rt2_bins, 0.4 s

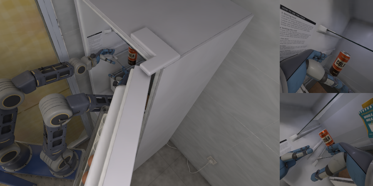R 653 -368 435, 69 71 -11, 72 -70 0, 81, tips 12 -7 104, 18 86 105, 3 87 105, -10 87 103. L 727 -334 476, 20 -94 -27, -98 -21 0, 81, tips 13 8 104, 17 -86 105, 3 -86 105, -11 -86 102. Camera -19 -483 1230, 57 -3 -82, 9 -99 10

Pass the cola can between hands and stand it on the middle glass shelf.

0 128 128 128 128 128 128 0 128 128 128 128 128 128 128 128 128 128 128 128 127 127 129 128 128 128 1 128 128 128 128 128 128 128 128 128 128 128 128
